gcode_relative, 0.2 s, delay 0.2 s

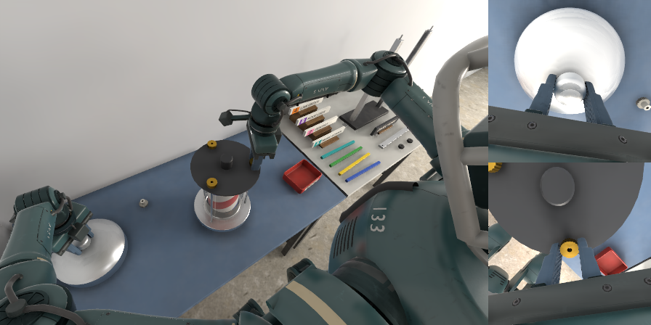R 408 21 283, 1 0 -100, 91 -42 0, 24. L 522 478 88, 0 0 -100, 64 -76 0, 39. Base. Camera 122 315 766, 47 -43 -77, -56 -82 11

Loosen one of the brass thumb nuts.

T1 G91 G1 X0.0 Y-0.1 Z0.0 A0.2 B0.0 C0.2 S34.4
T2 G91 G1 X0.0 Y0.0 Z0.0 A0.0 B0.0 C0.0 S29.2
